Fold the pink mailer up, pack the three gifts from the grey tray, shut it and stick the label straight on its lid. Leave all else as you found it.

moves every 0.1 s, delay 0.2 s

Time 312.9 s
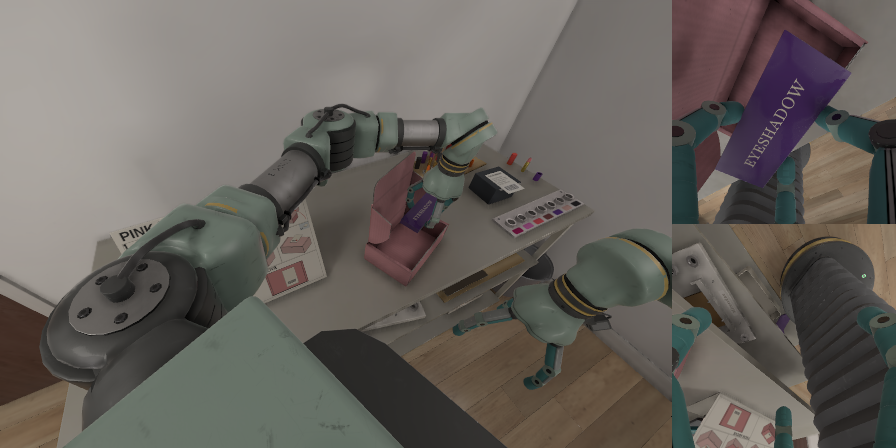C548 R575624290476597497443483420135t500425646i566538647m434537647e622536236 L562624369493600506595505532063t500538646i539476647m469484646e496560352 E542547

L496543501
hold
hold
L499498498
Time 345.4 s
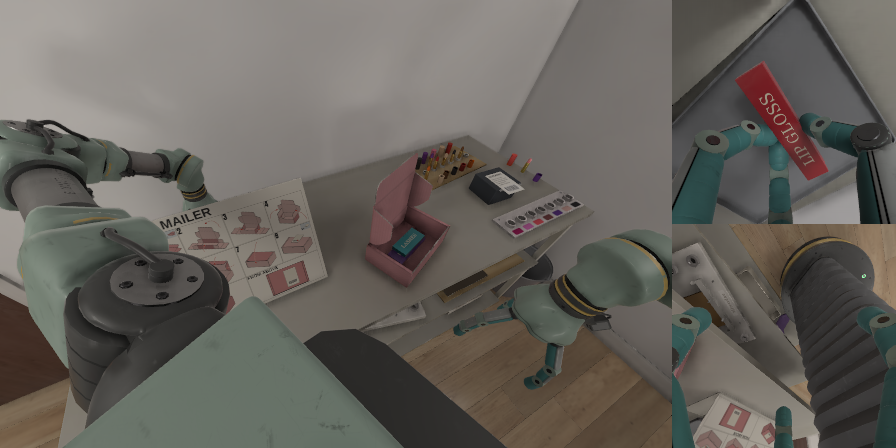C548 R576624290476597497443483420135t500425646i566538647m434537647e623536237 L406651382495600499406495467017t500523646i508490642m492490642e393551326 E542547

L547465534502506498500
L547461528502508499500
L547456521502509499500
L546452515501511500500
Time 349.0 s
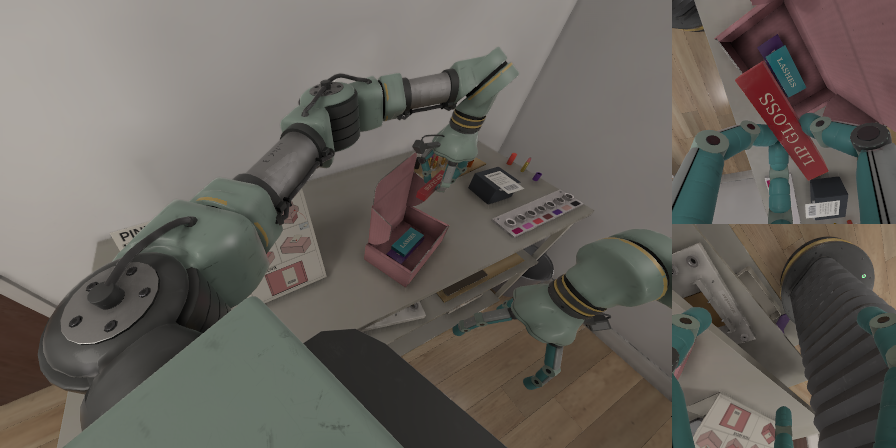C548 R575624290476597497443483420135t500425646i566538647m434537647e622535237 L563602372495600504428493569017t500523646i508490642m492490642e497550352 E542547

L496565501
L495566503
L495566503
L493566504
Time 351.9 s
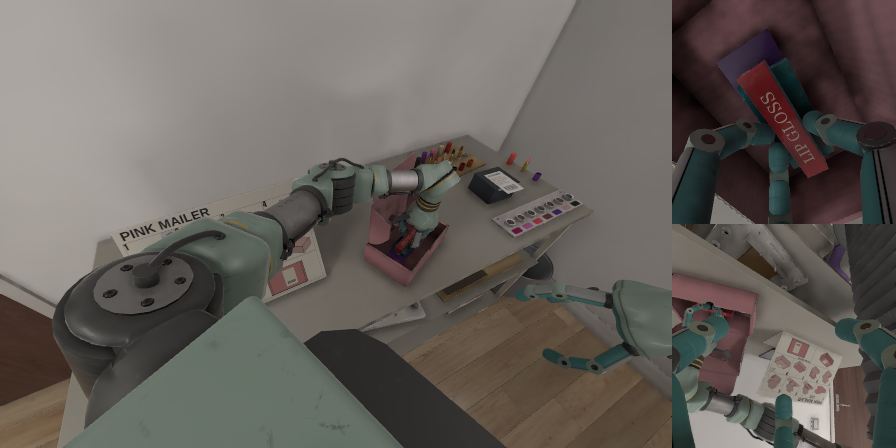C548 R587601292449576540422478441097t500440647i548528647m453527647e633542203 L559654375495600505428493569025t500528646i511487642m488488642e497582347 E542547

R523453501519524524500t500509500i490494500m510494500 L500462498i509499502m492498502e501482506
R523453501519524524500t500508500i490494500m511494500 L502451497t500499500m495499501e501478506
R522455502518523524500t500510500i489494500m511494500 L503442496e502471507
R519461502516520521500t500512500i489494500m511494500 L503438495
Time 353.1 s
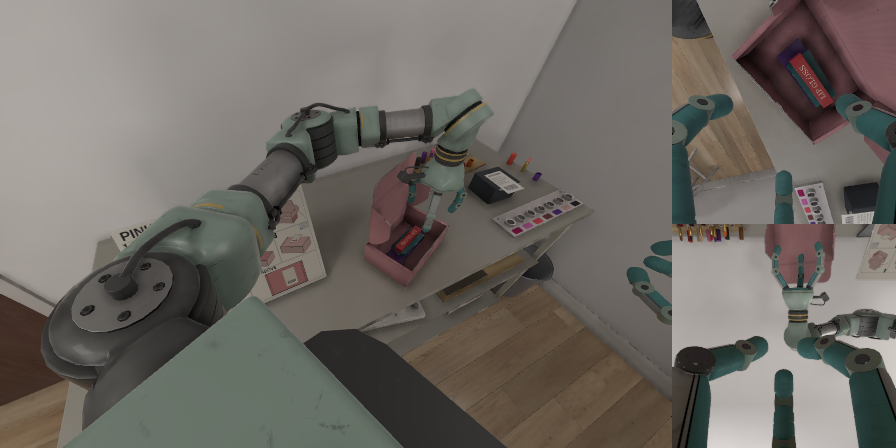C548 R603570294457521588418451472025t500476645i516510645m484509645e631557172 L558611360503600499441503580101t500559647i551471647m450471647e488560356 E542547

Rt500499501i502501501m498501501 L488489462493515493500
Rt500495503i509505504m491505504 L492494478495509496500
hold
hold
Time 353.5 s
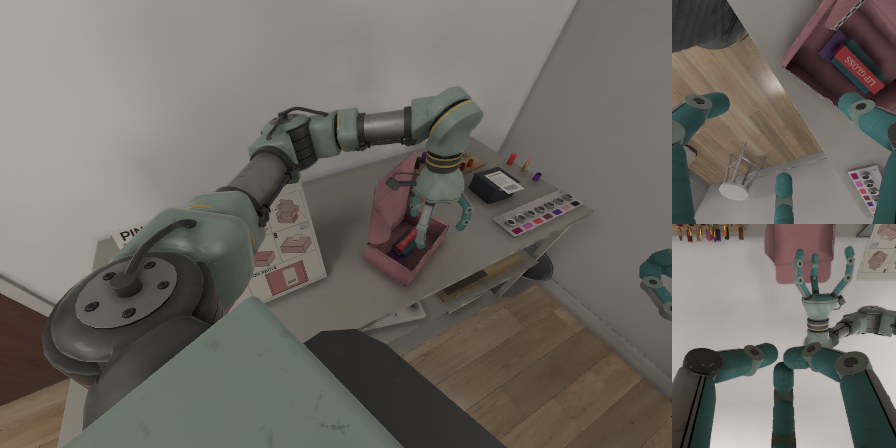C548 R603570294457521588417451472005t500485642i507504641m492504641e631557172 L554607345511599489460515590104t500560647i552470647m448470647e479563358 E542547

hold
hold
hold
R497498500
R496497501 L499499500
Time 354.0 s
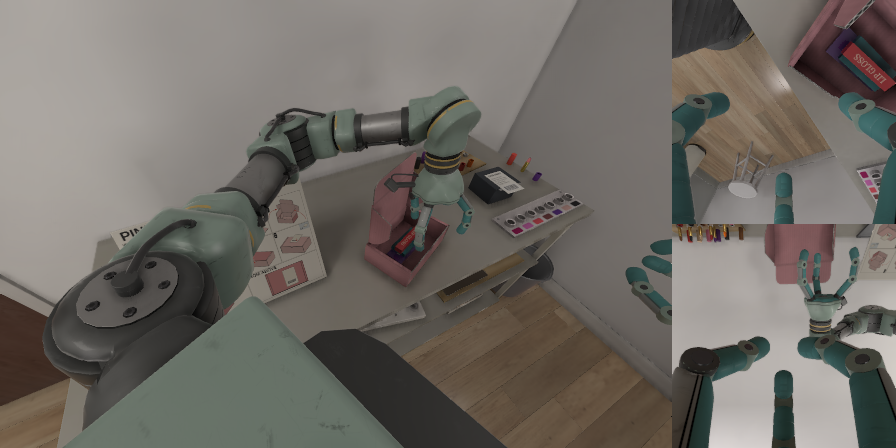C548 R603570294457521588417451472030t500477647i519511647m480511646e631557172 L553606342512598486463518591104t500560647i552470647m448470647e478563358 E542547

hold
hold
hold
hold
B501499502
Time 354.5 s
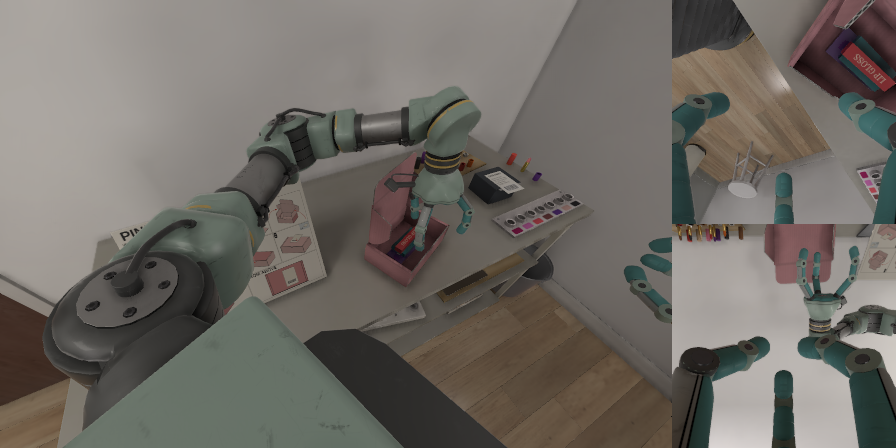C548 R603569295457521588417451472030t500477647i519511647m480511646e631556172 L554606343512598486463518591104t500560647i552470647m448470647e478563358 E542547

B502495507
B503490515
B505485523
L501499498 B507480530
B509475536
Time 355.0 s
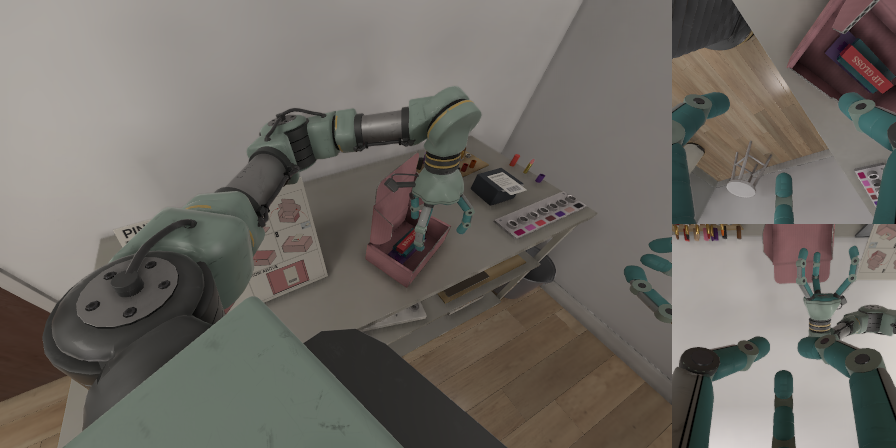C548 R603569295457521588417451472030t500477647i519511647m480511646e632556172 L554606342512598486463518591104t500560647i552470647m448470647e479563357 E542547

B511470543
B512466550
B514462556
B516459562
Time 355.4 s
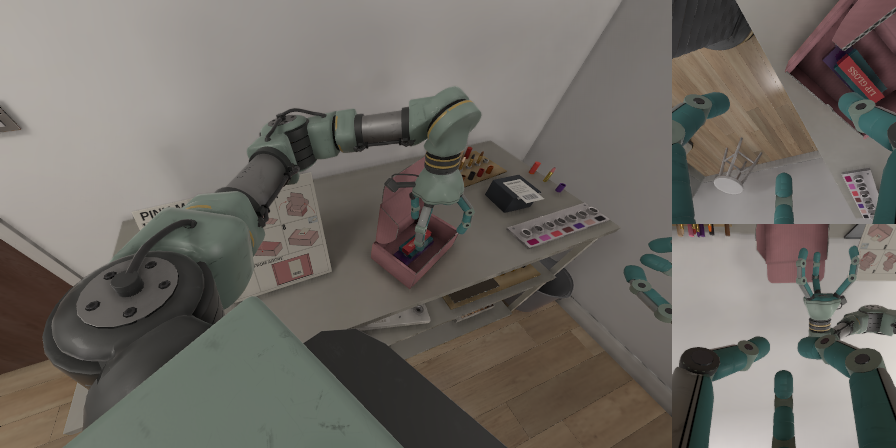C548 R603569295457521588417451472030t500477647i519511647m480511646e632556172 L554606343512598486463518591104t500560647i552470647m448470647e479563358 E542547

B518455567
B519452573
B520449577
B521446581
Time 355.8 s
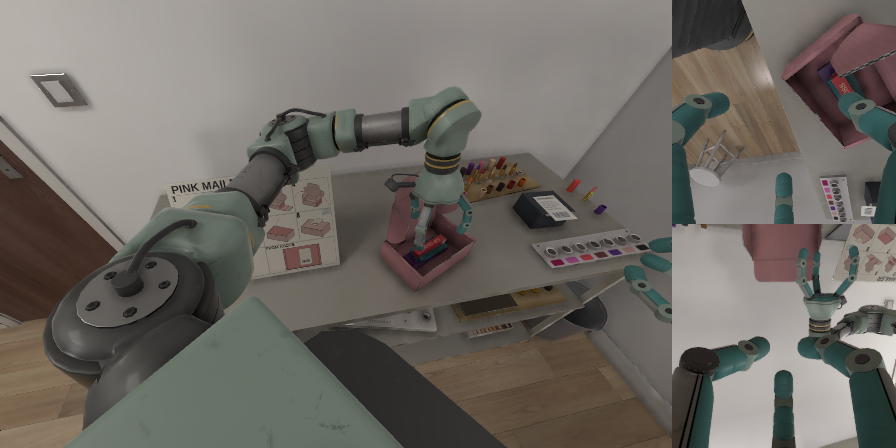C548 R603569295457521588417451472030t500477647i519511647m480511646e632556173 L554606343512598486463518591104t500560647i552470647m448470647e479563358 E542547

B522444584
B523442587
B524441589
B525440590
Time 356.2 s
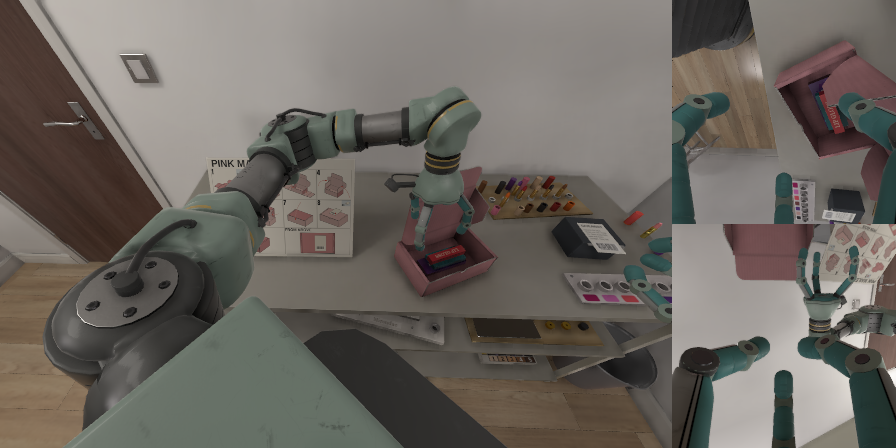C548 R603569295457521588417451472030t500477647i519511647m480511646e632556173 L554606343512598486463518591104t500560647i552470647m448470647e478563358 E542547

B525439592
B525439592
B525439592
B525440591
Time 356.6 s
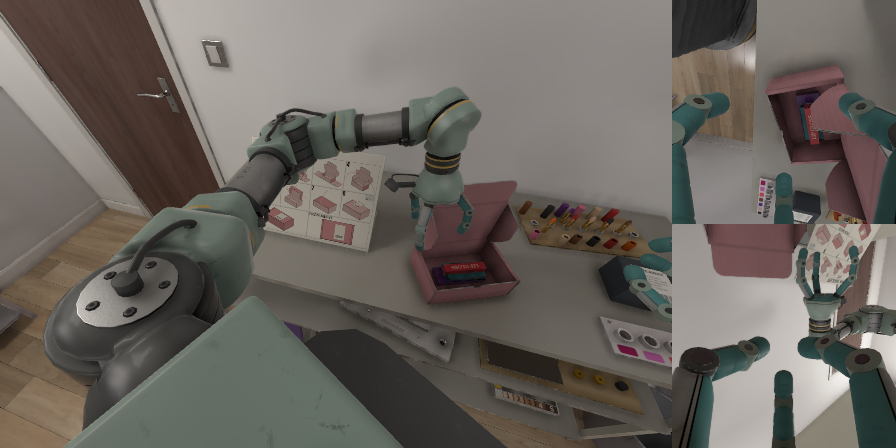C548 R603569295457521588417451472030t500477647i519511647m480511646e631556173 L554606343512598486463518591104t500560647i552470647m448470647e478563358 E542547

B525440590
B524441588
B523443585
B522446582
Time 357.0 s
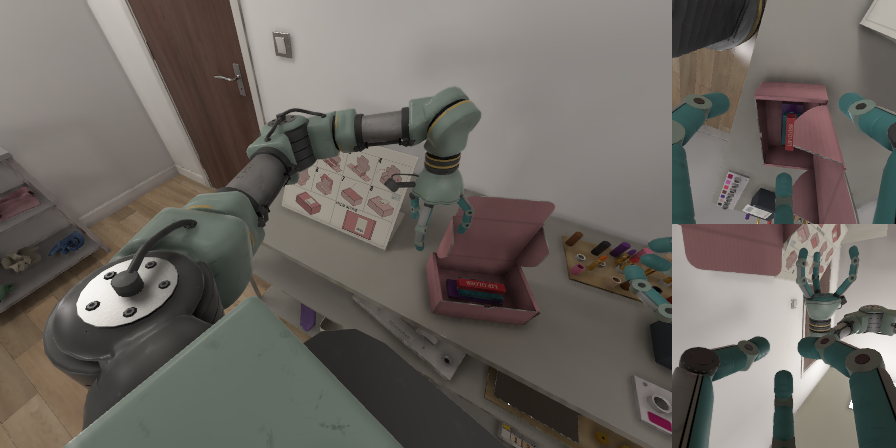C548 R603569295457521588417451472030t500477647i519511647m480511646e631556173 L554606343512598486463518591104t500560647i552470647m448470647e478563358 E542547

B521448578
B519451574
B518454570
B516457565
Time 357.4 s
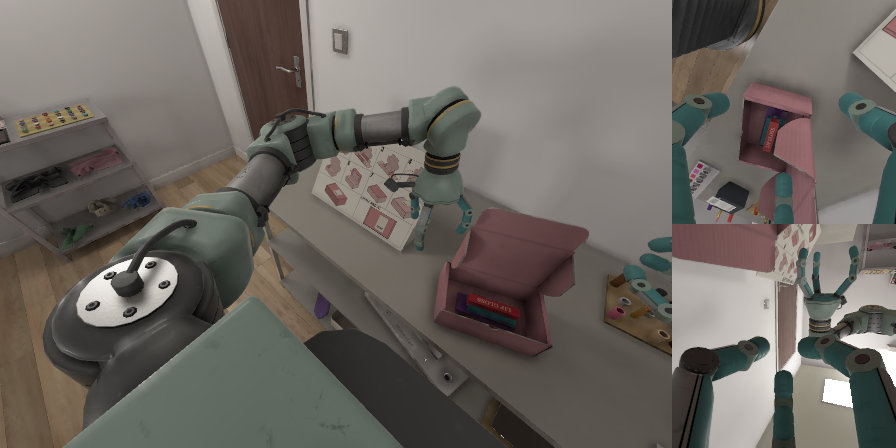C548 R603570295457521588417451472030t500477647i519511647m480511646e631556173 L553606343512598486463518591104t500560647i552470647m448470647e477563358 E542547

B515460559
B513465552
B512469546
B509474539
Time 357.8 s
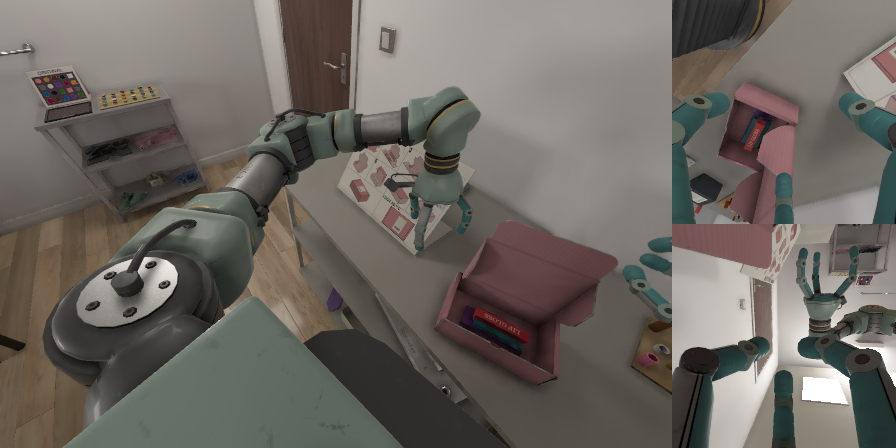C548 R602570295457521588417451472030t500477647i519511647m480511646e631556173 L553606343512598486463518591104t500560647i552470647m448470647e477563358 E542547

B507478533
B506483525
B504487518
B502493510
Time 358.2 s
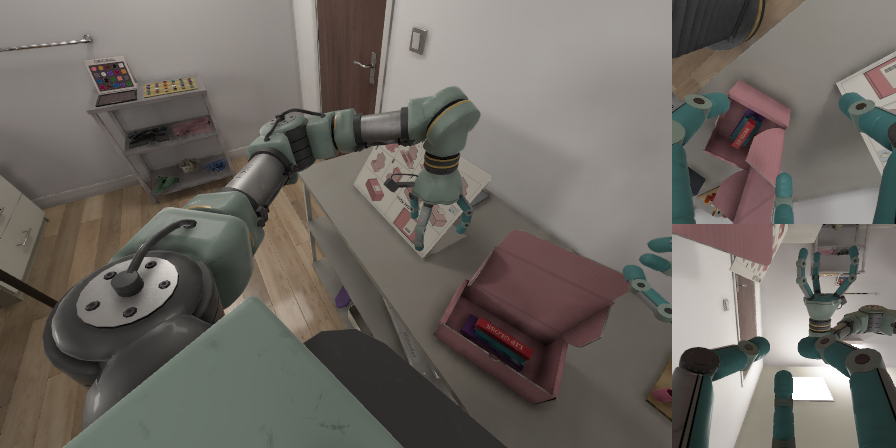C548 R602570295457521588418451472030t500477647i519511647m480511646e630556173 L553607343512598486463518591104t500560647i552470647m448470647e477563358 E542547

hold
hold
hold
hold
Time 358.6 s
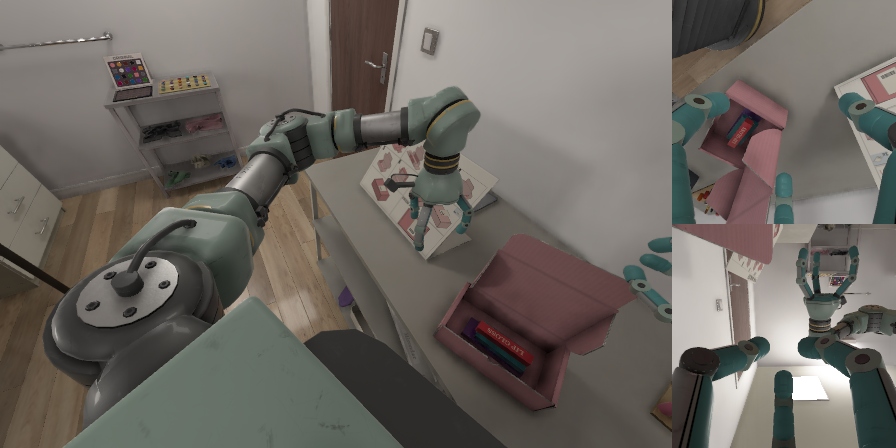C548 R602570295457521588418451472030t500477647i519511647m480511646e630556173 L553606343512598486463518591104t500560647i552470647m448470647e477563358 E542547

hold
hold
hold
hold
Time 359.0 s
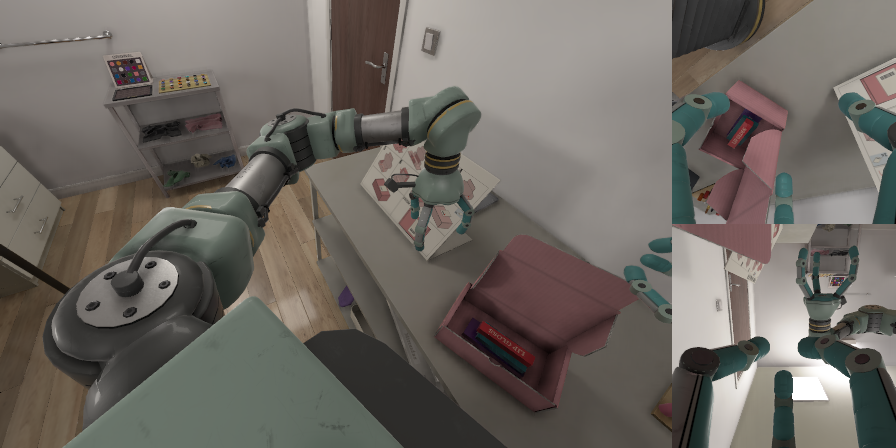C548 R603569295457521588417451472030t500477647i519511647m480511646e631556172 L554606343512598486463518591104t500560647i552470647m448470647e478563357 E542547

hold
hold
E488500
E462501
E427502
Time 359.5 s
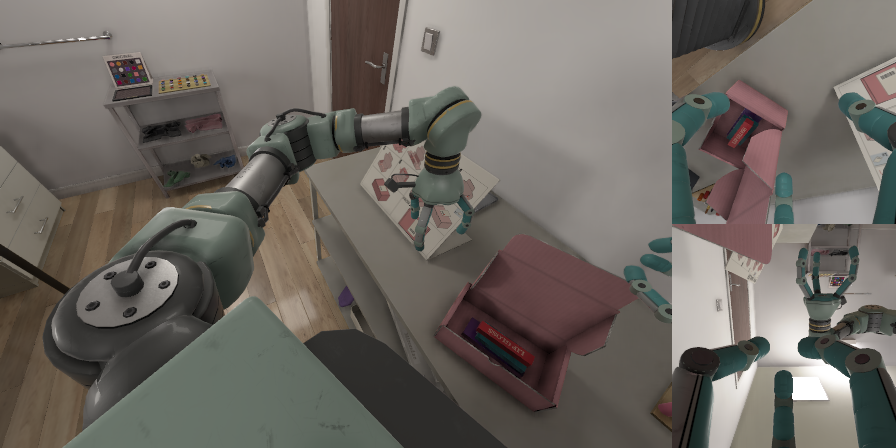C548 R603569295457521588417451472030t500477647i519511647m480511646e631556172 L554606343512598486463518591104t500560647i552470647m448470647e478563358 E542547

E393503
E368504
E357504
E361504
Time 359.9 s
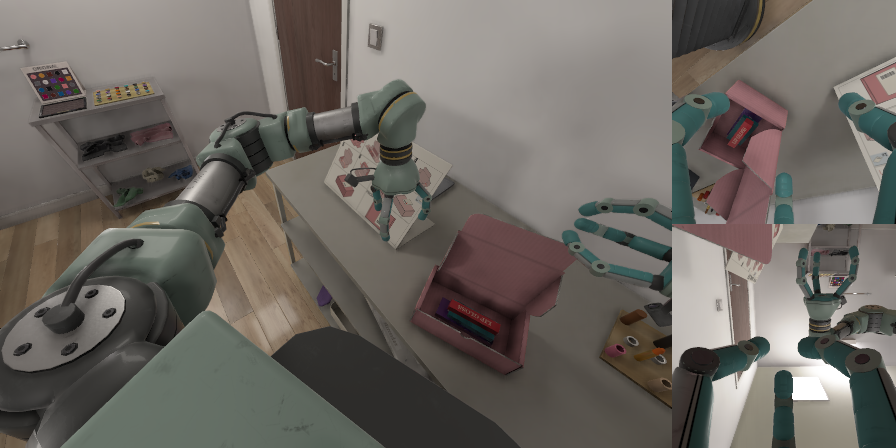C548 R586569316439521576426451454030t500477647i519511647m480511646e640556202 L527606352515598489444518581104t500560647i552470647m448470647e450563350 E530548

E380503
E411502
hold
hold
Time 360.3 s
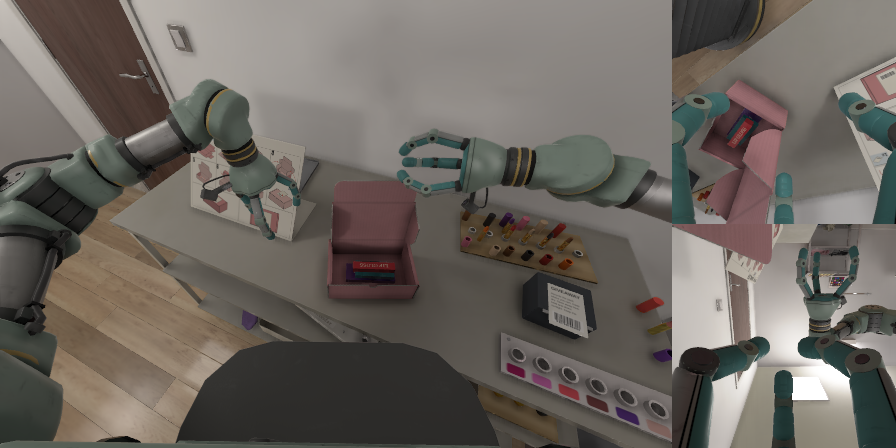C549 R533569346410521538457451424030t500477647i519511647m480511646e636556273 L465606350518598497412518544104t500560647i552470647m448470647e398563311 E501548

hold
hold
hold
hold
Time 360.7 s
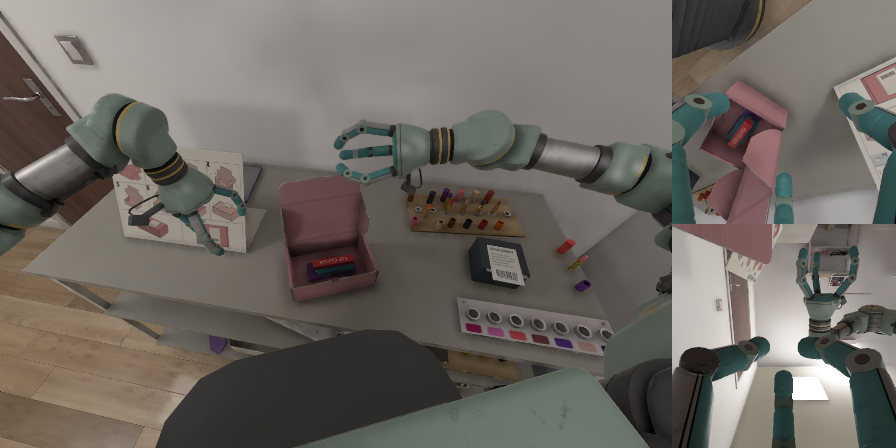C550 R504569351403521515476451416030t500477647i519511647m480511646e621556304 L437606338518598502404518522104t500560647i552470647m448470647e382563284 E487549

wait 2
R499498499499500500500
R497497499498501501500
R495495500495501503500
R492493500493502504500
R491491502490502506500
R489490503487503507500e492499509
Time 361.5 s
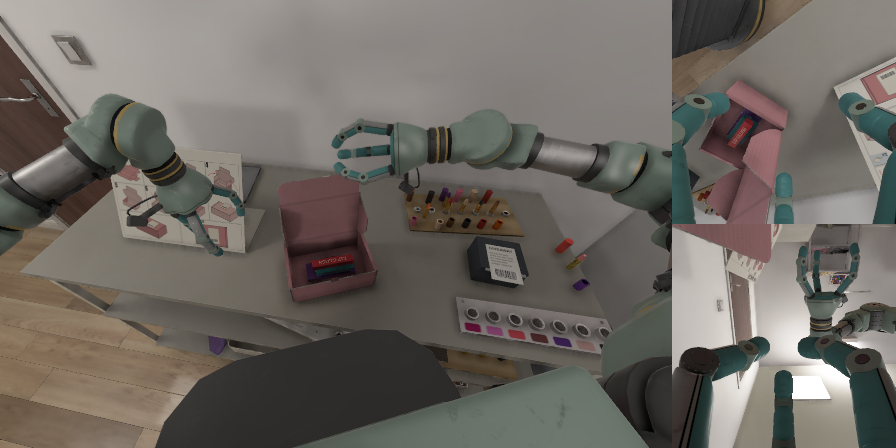C550 R503568351403520515476449417030t500477647i519511647m480511646e621556305 L437606338518598502404518521104t500560647i552470647m448470647e381563284 E487549

R487489504484503508500e490497511
R485488505481504508500
R483487507479505509500
R482487509477506510500
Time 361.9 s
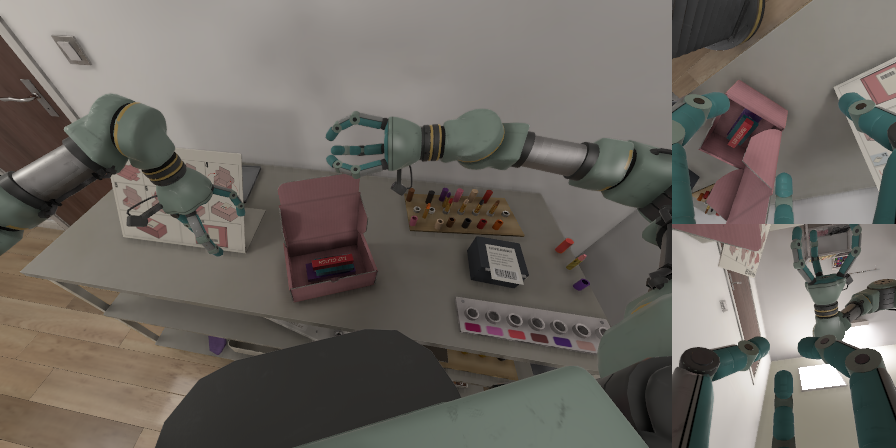C550 R500565352402515515479436426030t500477647i519511647m480511646e619555307 L437606338518598502404518521104t500560647i552470647m448470647e381563284 E487549

R481488511474506511500
R481490513471507511500
R480492514469508510500
R479494515467509509500
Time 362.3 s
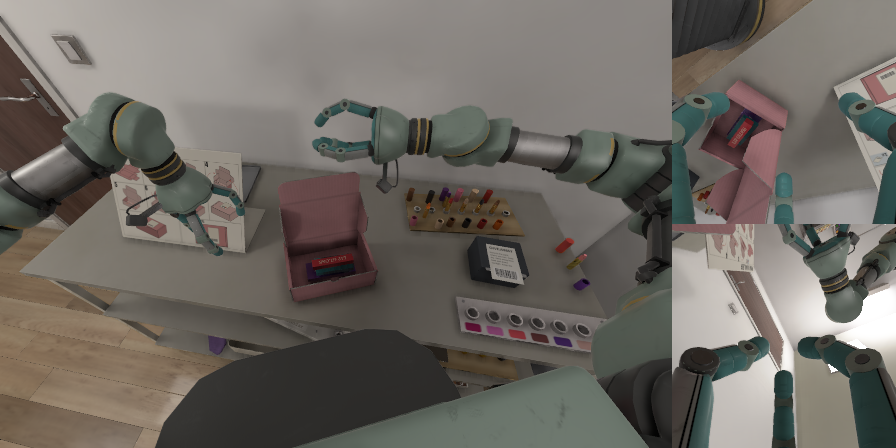C550 R494561356402508518483417447030t500477647i519511647m480511646e614555312 L437605338518598502404518521104t500560647i552470647m448470647e381562284 E487549

R478497516465509509500
R478501517463510508500
R478506518462511507500
R478510517461512506500e475491517
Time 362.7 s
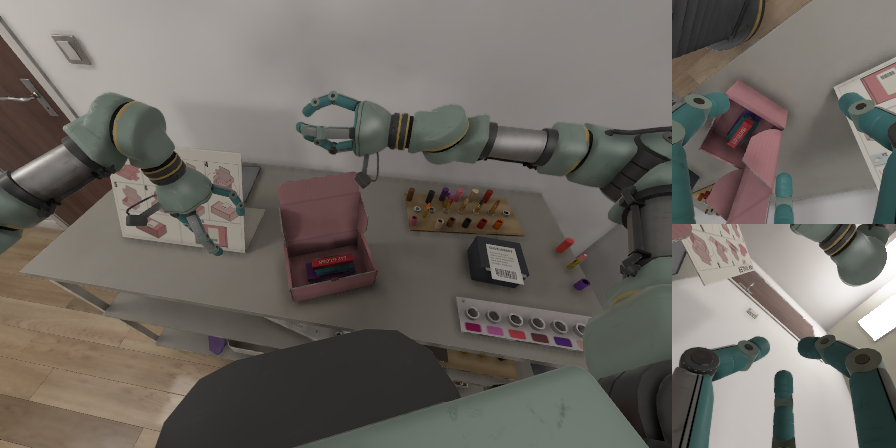C550 R487559361403505525491402485030t500477647i519511647m480511646e608553317 L437605337518598502404518521104t500560647i552470647m448470647e381562284 E487549

R478515515460512505500e474494516 Le502499502
R479520513459513503500e472493516
R480525510458514501500e472492515
R481527507458515500500
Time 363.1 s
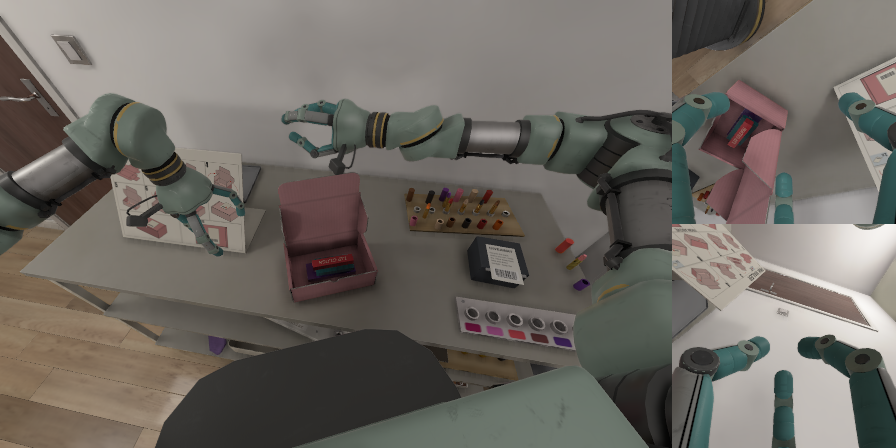C550 R480563368407511534500405531030t500477647i519511647m480511646e600550322 L437606337518598502404518521104t500560647i552470647m448470647e382563284 E487549

R482529506460516497500
R485528507465517494500e467488514
R488526510472517489500e467489513
R492521512480517485500e466490512
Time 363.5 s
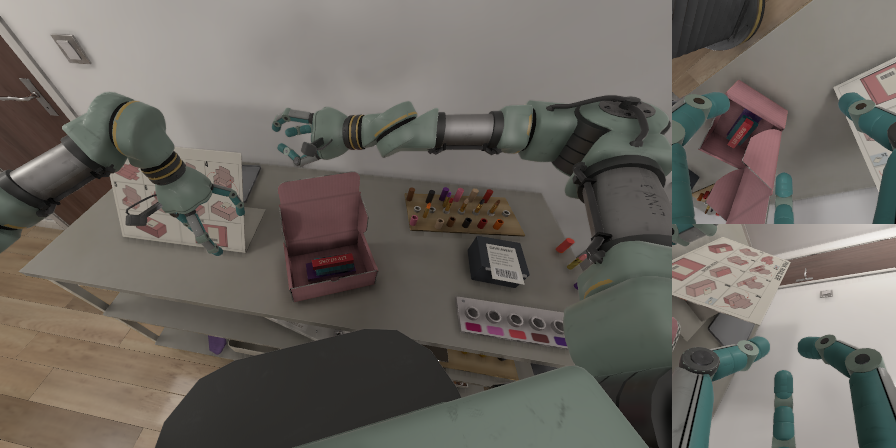C550 R474572372413529540510431572030t500477647i520511647m480511646e592546327 L437605337518598502404518521104t500560647i552470647m448470647e382562284 E487549

R495515513488514481500e465491511
R498509511493511478500e464492510
R500505506495507477500e467493508
R502504500495504478500e468494507
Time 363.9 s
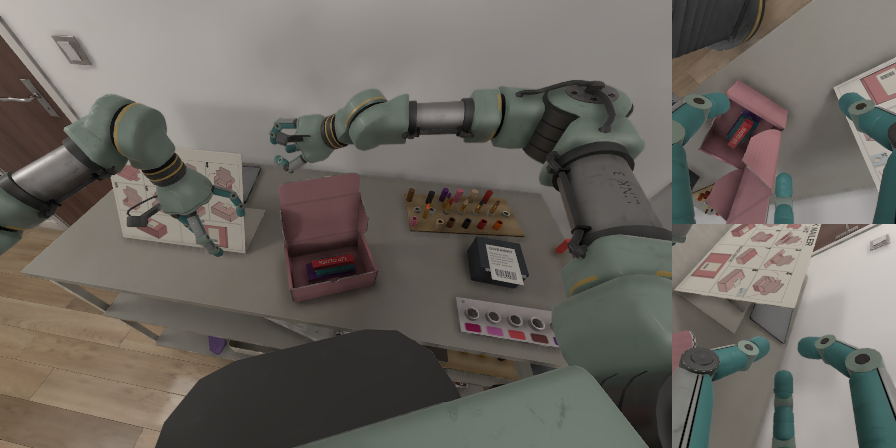C550 R471581376425550544517450585030t500477647i520511647m480511646e581543331 L437606337518598502404518521104t500560647i552470647m448470647e382563283 E487549

R503502495494502478500e469495506
R503501491494500479500e470495505
R503499488493498480500e471495504
R503499485493496481500e472495503
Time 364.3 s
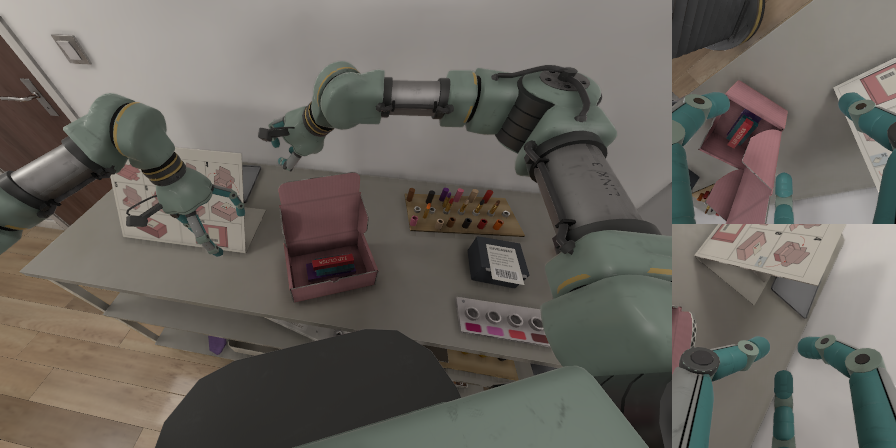C550 R471585378447572545510453588030t500477647i520511647m480511646e571541333 L437606337518598502404518521104t500560647i552470647m448470647e382562283 E487549

R504497483493495481500e473494502
R505496482494495482500e475493501
R506495482494495483500e477491500
R507494483494496484500e479490499
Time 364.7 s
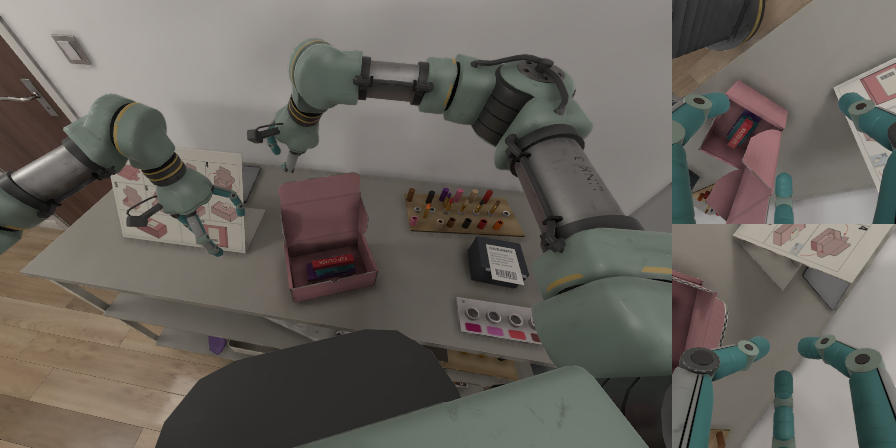C550 R473585374464586536496460591030t500477647i520511647m480511646e562538334 L437606337518598502404518521104t500560647i552470647m448470647e382563283 E487549

R507493484494497485500e479487498
R508493486495498486500e481489498
R507494488496498488500
R507494490497498490500
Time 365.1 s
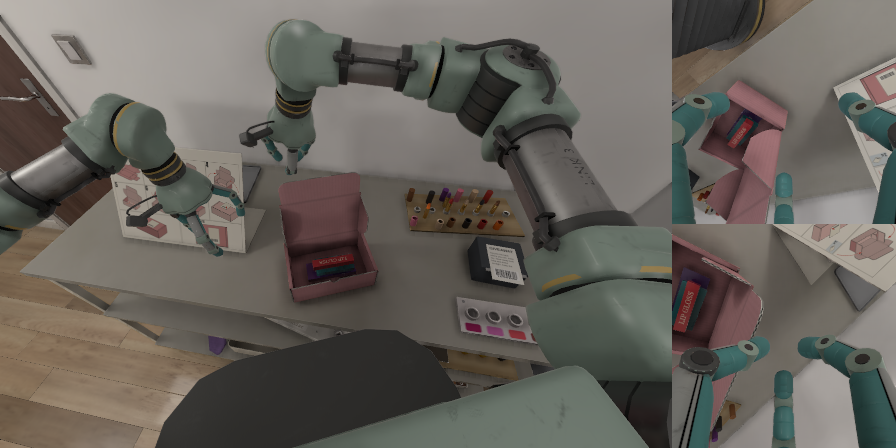C550 R475584368480594528484468594030t500477647i520511647m480511646e555534334 L437606337519598502404518521104t500560647i552470647m448470647e382562283 E487549

R506495492498499493500
R505495494499499495500
R503496495
R502497497500500498500
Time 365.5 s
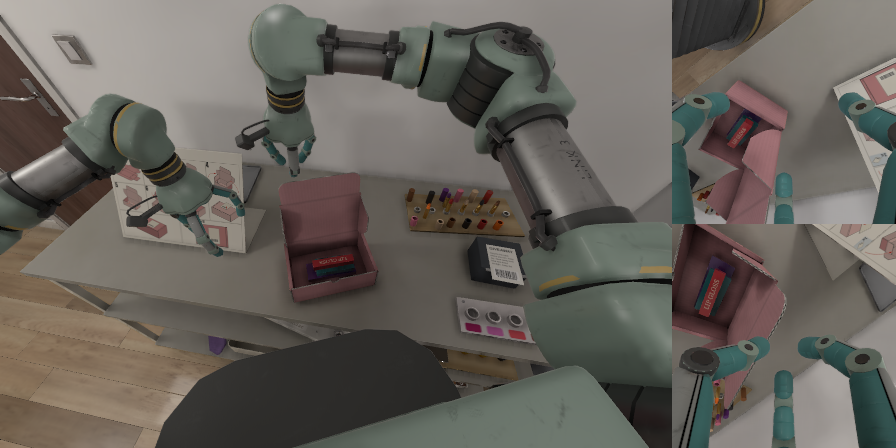C550 R478582364492597524479475594030t500477647i520511647m480511646e551530333 L437606337519598502404518521104t500560647i552470647m448470647e382563283 E487549

hold
hold
hold
hold
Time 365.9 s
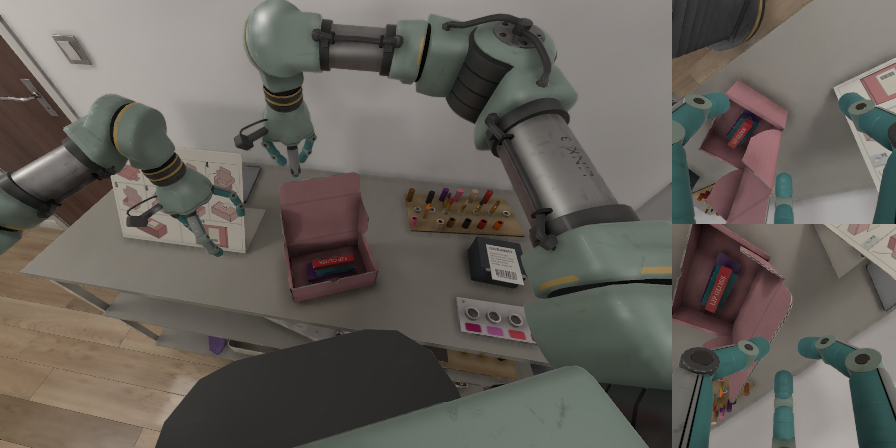C550 R478582363495597524477476594030t500477647i520511647m480511646e550528333 L437606337519598502404518521104t500560647i552470647m448470647e382563283 E487549

R502499499
R503499500
R504499500
hold
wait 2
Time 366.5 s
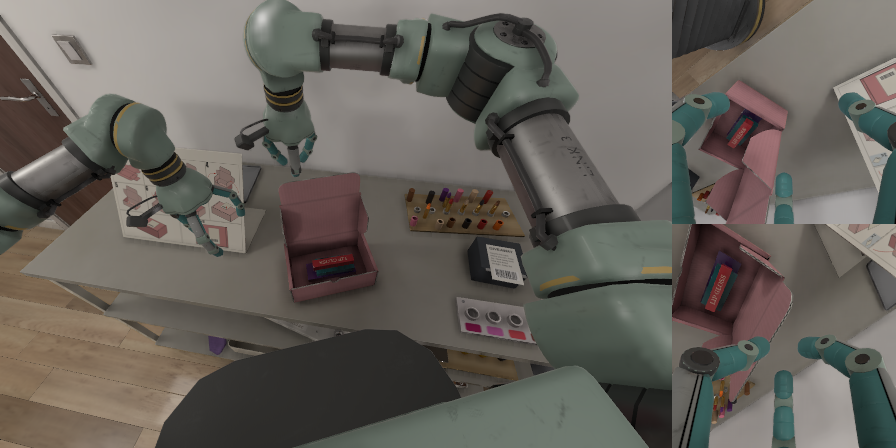C550 R479582364495597524478476594030t500477647i520511647m480511646e550528333 L437606337519598502404518521104t500560647i552470647m448470647e382563283 E487549

R501504498 L505513514501508495500
R501510497 L509527528503516491500
R501515497 L512540540504522487500
R501517497e500518504 L513543543504523486500
